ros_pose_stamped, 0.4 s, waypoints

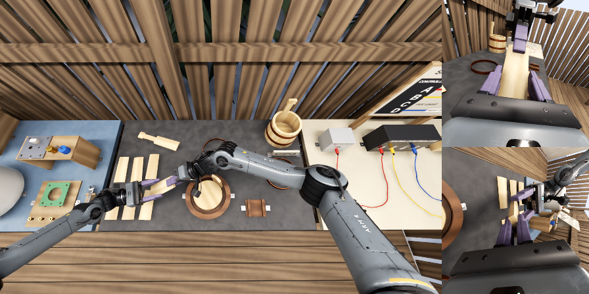R 376 202 1003, -21 79 -58, -15 56 81, 13. L 360 263 971, 26 -96 -5, -97 -26 0, 55. Base. Head 0 66. Camera 219 0 1714, 41 0 -91, 0 -100 0
right_pose: {position: {x: 0.3760, y: 0.2018, z: 1.0034}, orientation: {x: 0.116, y: -0.882, z: -0.453, w: 0.061}}
right_gripper: {position: 0.0126}
left_pose: {position: {x: 0.3599, y: 0.2633, z: 0.9705}, orientation: {x: 0.576, y: -0.439, z: 0.547, w: 0.420}}
left_gripper: {position: 0.0549}
base: {forward: 0.0000, left: 0.0000, turn_left: 0.000}
head: {pan: -0.001, tilt: 1.152}

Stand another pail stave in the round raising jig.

right_pose: {position: {x: 0.3758, y: 0.2017, z: 1.0034}, orientation: {x: 0.116, y: -0.882, z: -0.453, w: 0.061}}
right_gripper: {position: 0.0000}
left_pose: {position: {x: 0.3600, y: 0.2634, z: 0.9706}, orientation: {x: 0.577, y: -0.440, z: 0.546, w: 0.419}}
left_gripper: {position: 0.0719}
base: {forward: 0.0000, left: 0.0001, turn_left: 0.000}
